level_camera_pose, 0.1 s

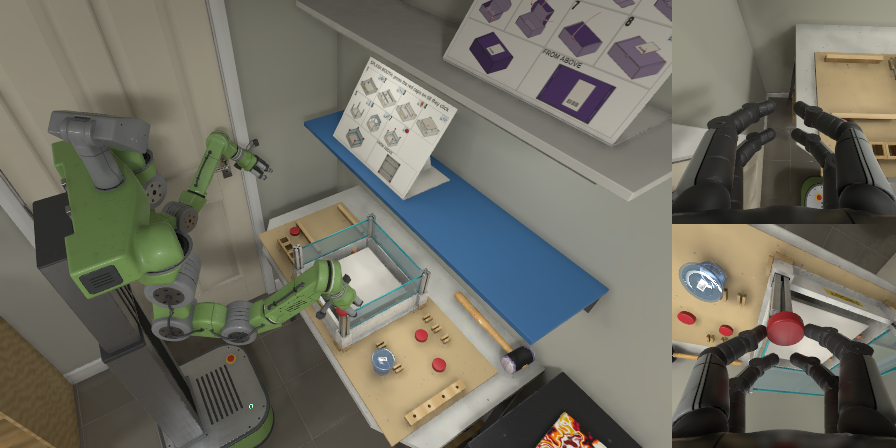R 31 1024 697, 22 93 30, -79 -1 61, 38, tips 18 -25 147, 18 29 147, -18 14 144, -18 -14 144. L -296 1010 1344, 55 77 33, 51 0 -86, 18, tips 18 17 147, 18 -17 147, -18 -17 146, -18 17 146. Base. Camera 1240, 0 70 71, 100 0 0
R508756424522593530421499561038t500500500i500500500m500500500r500500500 L426753586555577533551500414018t500500500i500500500m500500500r500500500 B500500500

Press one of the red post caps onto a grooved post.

R508756424522593530421499561023t500510498i500484496m500497499r500503499 Lr500501500
